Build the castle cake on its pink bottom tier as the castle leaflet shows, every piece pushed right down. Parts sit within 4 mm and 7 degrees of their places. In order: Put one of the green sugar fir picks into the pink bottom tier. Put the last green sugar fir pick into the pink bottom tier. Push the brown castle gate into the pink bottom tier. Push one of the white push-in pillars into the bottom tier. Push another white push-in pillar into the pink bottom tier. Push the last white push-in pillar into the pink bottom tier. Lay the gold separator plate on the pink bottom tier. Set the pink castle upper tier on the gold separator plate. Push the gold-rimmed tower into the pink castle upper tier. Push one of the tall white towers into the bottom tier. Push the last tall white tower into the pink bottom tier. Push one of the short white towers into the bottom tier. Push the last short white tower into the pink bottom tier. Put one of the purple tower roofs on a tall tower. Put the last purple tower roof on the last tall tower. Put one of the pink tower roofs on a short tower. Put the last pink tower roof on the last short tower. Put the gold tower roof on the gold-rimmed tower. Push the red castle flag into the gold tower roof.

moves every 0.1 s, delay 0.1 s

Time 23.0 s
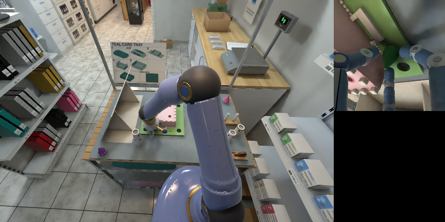C550 R476669362501595531410514459036t500474647i523513646m478513647e517547310

R525473491496499502500
R541484485495499503500
R549492482494499504500
R551496480493499504500
R551497480492499504500
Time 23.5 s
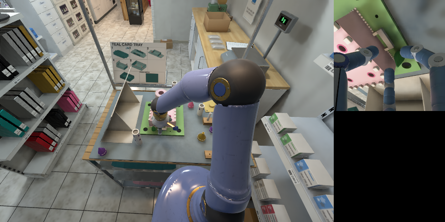C550 R494657355496597524410507457038t500473647i523514646m476514647e536536298

R551497480491498505500
R551497480491498505500
R551497481491498505500
R551497481491499506500e538501483
R551497481491499506500e538503483
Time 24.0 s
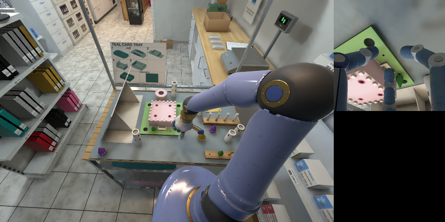C550 R517656346488599511411494455038t500473647i523514646m476514647e550534290

R551497481491498506500
R551497480491498505500
R551497480492499505500
R550497481492499505500
R550497481492499504500
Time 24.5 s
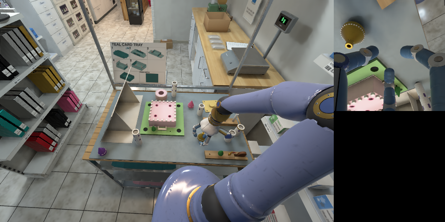C550 R547654335476597495414477454038t500473647i523514646m476514647e570537279

R550498481493498504500
R546502482494498503500
R540507484495499502500
R526513490496500501500
R512516496
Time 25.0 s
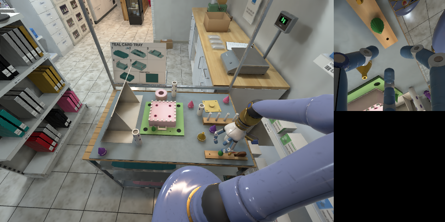C550 R569655326470594485417467455038t500473647i523514646m476514647e582542275

R503511499
hold
hold
R500500500
R500501500
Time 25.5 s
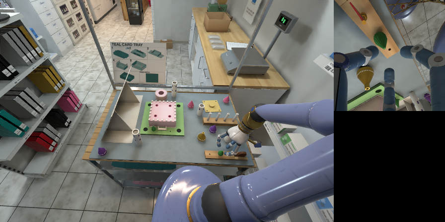C550 R571658325470594484417466456038t500473647i523514646m476514647e584544276

R501508501
R501516501
R501523501
R500526500
R500524500
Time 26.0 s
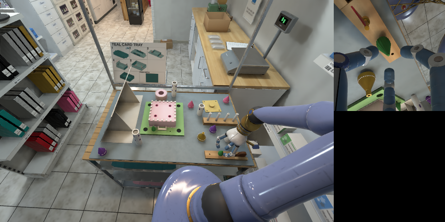C550 R571664325470594484417466456038t500473647i523514646m476514647e587547279

R500518500
R500510500
hold
hold
Rt500503500i498499500m503498500
